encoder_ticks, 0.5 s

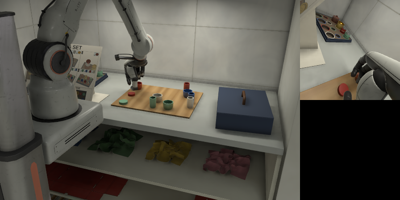R joints 14 31 116 68 37 -131, 617 -2 47, 3 3 -100, 76 64 4, 29, tips 23 32 155, 23 102 156, 9 62 105, -14 57 94, -30 56 85. Torso joints 572. Base. Camera -620 -632 580, 84 36 -40, 39 -92 0
2203,2401,3365,2823,2467,552,29,23,32,155,23,102,156,9,62,105,-14,57,94,-30,56,85,572,0,0,2048

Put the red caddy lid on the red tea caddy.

2205,2431,3364,2874,2455,493,29,23,32,156,23,102,156,9,62,105,-14,57,94,-31,56,85,572,0,0,2048
